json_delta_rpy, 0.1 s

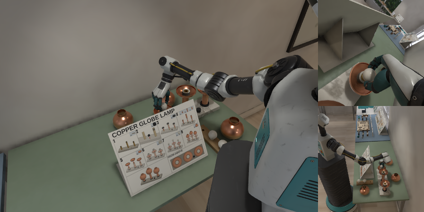R 472 -464 149, 0 0 -100, 32 95 1, 41, tips 15 18 124, 24 74 125, 7 74 125, -10 40 67, -21 39 60. Base. Camera 159 333 857, 30 -71 -64, -93 -35 -5

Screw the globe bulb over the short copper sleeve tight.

{"arm": {"position": {"x": -0.1, "y": -0.5, "z": -0.5}, "rotation": {"roll": -0.1, "pitch": 0.1, "yaw": -4.7}, "grip": 0.41, "thumb": {"thumb_x": 0.1, "thumb_y": -2.4, "thumb_z": 0.0}, "index": {"index_x": -1.0, "index_y": 2.9, "index_z": 0.0}, "middle": {"middle_x": 0.0, "middle_y": -0.9, "middle_z": 0.0}}}
